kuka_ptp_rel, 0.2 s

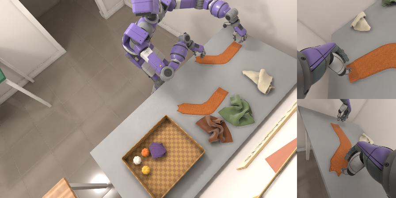R joints 92 21 -80 122 31 -92 71, 437 57 74, 2 0 -100, 94 35 2, 31, tips 15 24 124, 21 70 125, 4 70 125, -12 71 122. L joints 91 48 -57 75 61 -59 13, 660 295 75, 0 0 -100, -99 17 0, 24, tips 16 -29 124, 21 -67 125, 4 -69 125, -13 -70 122. Torso joints 386. Base. Camera 773 -841 1311, -36 27 -89, 85 50 -19

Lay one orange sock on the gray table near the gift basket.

R: PTP_REL {A1 -1.97, A2 0.03, A3 -1.97, A4 -1.44, A5 -2.94, A6 2.16, A7 0.37}
R: GRIP(31.4)
L: PTP_REL {A1 -2.01, A2 -0.44, A3 -0.04, A4 -1.85, A5 0.41, A6 2.71, A7 -2.24}
L: GRIP(31.0)
L: SET_thumb({thumb_x -1.1, thumb_y 13.1, thumb_z 2.2})
L: SET_index({index_x 1.0, index_y -7.8, index_z 1.3})
L: SET_middle({middle_x -1.0, middle_y -3.6, middle_z 1.0})
